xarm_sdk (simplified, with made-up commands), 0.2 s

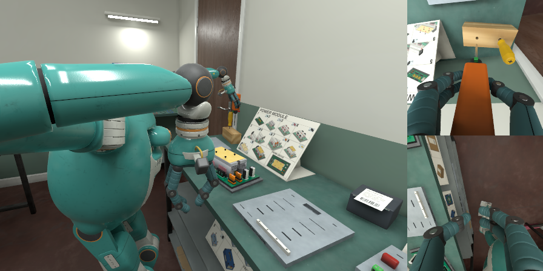R 270 -397 221, 0 1 -100, -97 -25 0, 14, tips 0 -16 145, 12 14 146, -12 15 146. L 585 577 262, 46 8 -88, -17 99 0, 36, tips 0 26 145, 12 -26 146, -12 -26 146. Base. Camera 261 -755 482, 8 95 -31, 100 -8 2
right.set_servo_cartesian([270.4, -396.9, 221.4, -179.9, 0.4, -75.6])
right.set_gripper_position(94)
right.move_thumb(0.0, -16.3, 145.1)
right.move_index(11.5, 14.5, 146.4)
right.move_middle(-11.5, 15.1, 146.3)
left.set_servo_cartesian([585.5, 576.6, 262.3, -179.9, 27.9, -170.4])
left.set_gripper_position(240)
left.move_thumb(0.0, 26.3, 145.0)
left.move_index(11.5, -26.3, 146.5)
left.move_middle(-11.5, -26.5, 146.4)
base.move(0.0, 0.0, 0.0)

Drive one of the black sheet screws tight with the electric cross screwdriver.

right.set_servo_cartesian([270.4, -396.9, 221.4, -180.0, 0.4, -75.6])
right.move_thumb(0.0, -15.7, 145.2)
right.move_index(11.5, 13.7, 146.2)
right.move_middle(-11.5, 15.2, 146.2)
left.set_servo_cartesian([579.6, 557.5, 294.3, -179.9, 27.9, -172.4])
left.set_gripper_position(141)
left.move_thumb(0.0, -3.7, 132.0)
left.move_index(11.5, -1.4, 137.5)
left.move_middle(-11.5, -1.5, 137.5)
